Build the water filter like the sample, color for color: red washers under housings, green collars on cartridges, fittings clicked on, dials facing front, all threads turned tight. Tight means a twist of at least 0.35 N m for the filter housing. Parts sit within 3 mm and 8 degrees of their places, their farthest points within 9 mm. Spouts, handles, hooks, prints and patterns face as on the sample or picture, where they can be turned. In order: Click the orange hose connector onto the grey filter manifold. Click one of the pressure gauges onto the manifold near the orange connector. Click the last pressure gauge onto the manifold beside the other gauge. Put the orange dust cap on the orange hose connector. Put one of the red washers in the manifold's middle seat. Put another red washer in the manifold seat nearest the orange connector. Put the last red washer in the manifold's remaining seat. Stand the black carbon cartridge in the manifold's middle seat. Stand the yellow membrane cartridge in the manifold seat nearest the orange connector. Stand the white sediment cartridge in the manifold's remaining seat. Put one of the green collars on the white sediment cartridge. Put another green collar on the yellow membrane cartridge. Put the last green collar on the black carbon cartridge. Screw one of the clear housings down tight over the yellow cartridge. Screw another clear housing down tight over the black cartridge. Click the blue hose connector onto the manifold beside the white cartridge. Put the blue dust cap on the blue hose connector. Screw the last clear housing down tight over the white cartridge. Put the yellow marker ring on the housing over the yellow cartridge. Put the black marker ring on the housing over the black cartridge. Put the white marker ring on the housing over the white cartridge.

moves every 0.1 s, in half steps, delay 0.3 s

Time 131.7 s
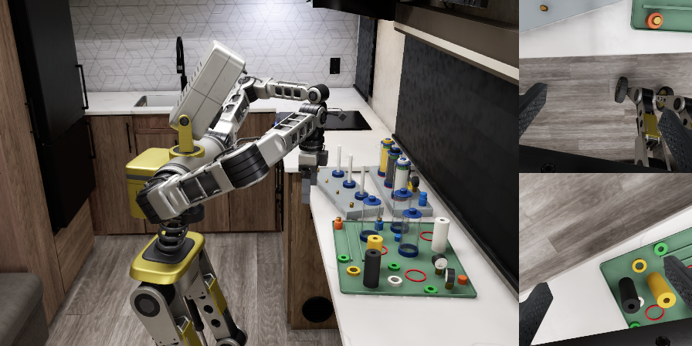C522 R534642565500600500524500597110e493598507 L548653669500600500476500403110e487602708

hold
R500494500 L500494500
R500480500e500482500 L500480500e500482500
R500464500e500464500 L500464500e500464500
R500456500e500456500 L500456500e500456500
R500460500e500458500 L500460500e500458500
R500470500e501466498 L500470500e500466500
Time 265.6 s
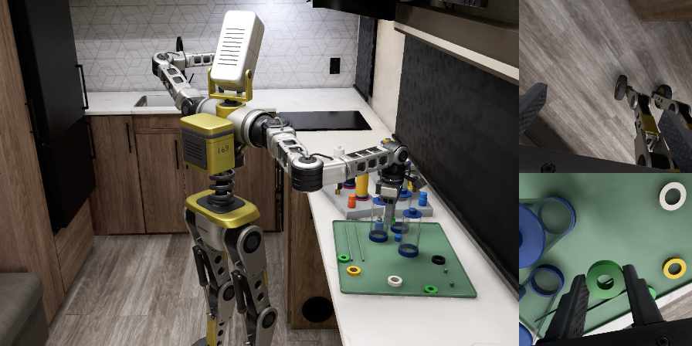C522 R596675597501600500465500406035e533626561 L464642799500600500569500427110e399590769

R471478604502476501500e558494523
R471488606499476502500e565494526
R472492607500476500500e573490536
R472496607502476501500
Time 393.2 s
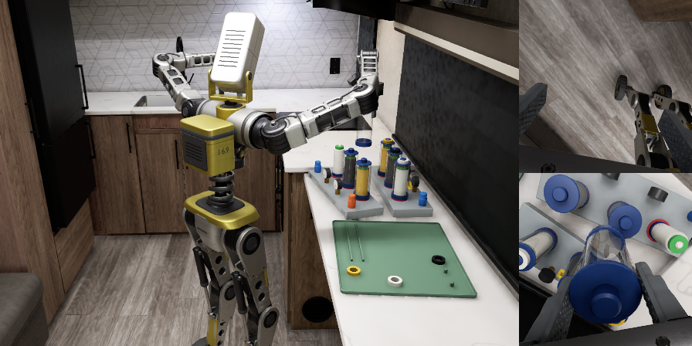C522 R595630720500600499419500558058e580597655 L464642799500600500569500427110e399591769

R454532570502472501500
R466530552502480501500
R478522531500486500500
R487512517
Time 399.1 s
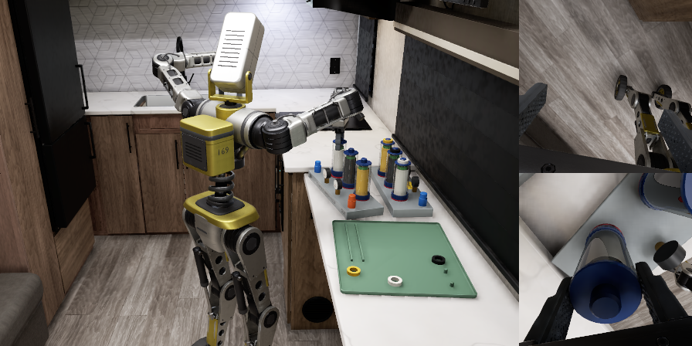C522 R579672744500600500449500414059e574607673 L464642799500600500568500427110e399591769

R499504502500566500500
R499504502500526500500
hold
hold
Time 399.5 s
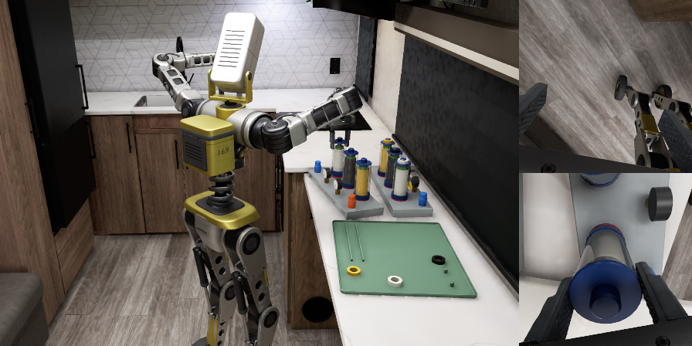C522 R579672744500600500404500473058e574605674 L464642799500600500568500427110e399591769

R500500500500500500500
hold
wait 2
R499502502500492500510
R499504502500478500500
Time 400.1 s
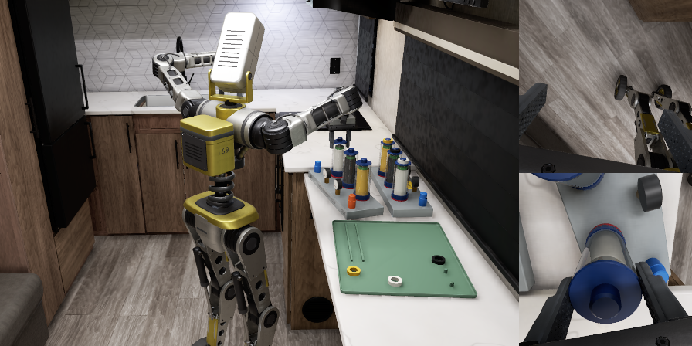C522 R579672744500600500402500479058e574605674 L464642799500600500569500427110e399591769

R500504500500442500500
R500500500500408500500
R500498500500392500500
R500500500500390500500
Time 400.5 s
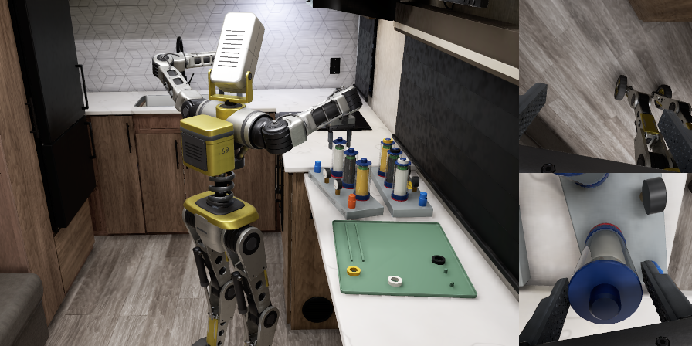C522 R579673745500600500409500459068e574606674 L464642799500600500569500427110e399591769

R501500498500388500500
R501500498500388500500
R502500501500388500500
R499500502500388500500
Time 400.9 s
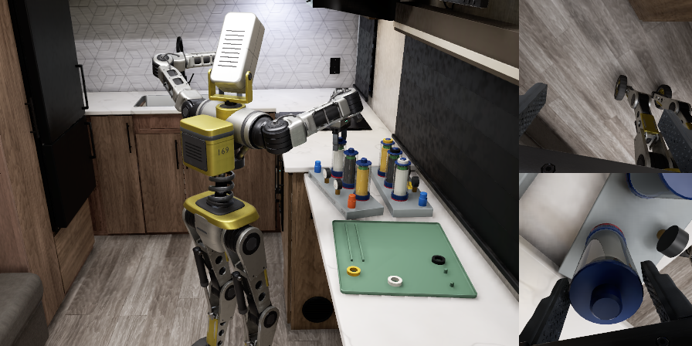C522 R579673744500600500467500406068e575608673 L464642799500600500568500427110e399591769

R500500500500388500500
R501500498500388500500
R500500500500388500500
R500500500500390500500
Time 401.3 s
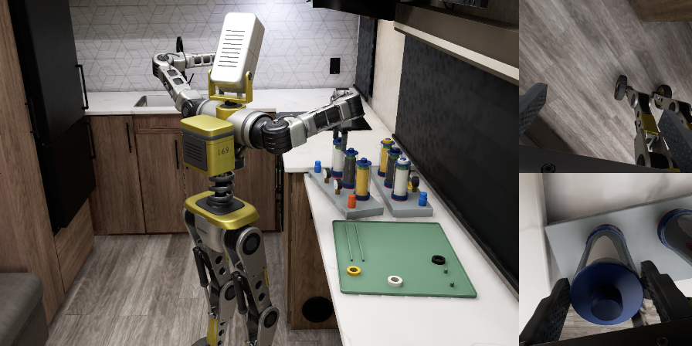C522 R579673744500600500547500412068e576611673 L464642799500600500568500427110e399591769

R500500500500390500500
R500500500500388500500e500500500
R500500500500388500500
R499500502500388500500
